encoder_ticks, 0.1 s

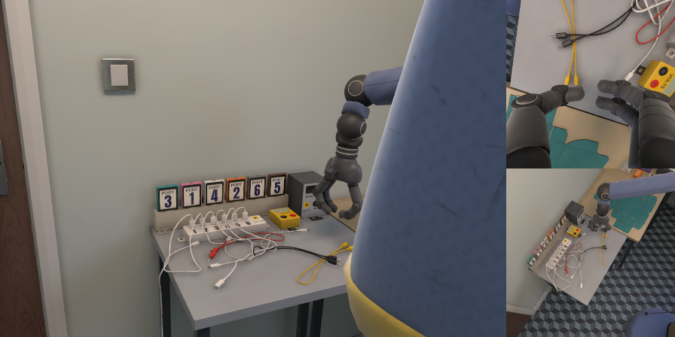R joints 40 64 -55 81 -73 -16 98, 687 -631 95, 4 4 -100, 100 -1 4, 18, tips 0 -21 159, 15 20 160, -15 20 160. Torso joints 937. Base. Camera 47 349 602, 67 -67 -31, -69 -72 4
2506,2773,1424,2974,1220,1864,3168,18,0,-21,159,15,20,160,-15,20,160,937,0,0,2048

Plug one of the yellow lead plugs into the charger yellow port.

2495,2779,1411,2958,1223,1855,3123,19,0,-21,159,15,20,160,-15,20,160,937,0,0,2048
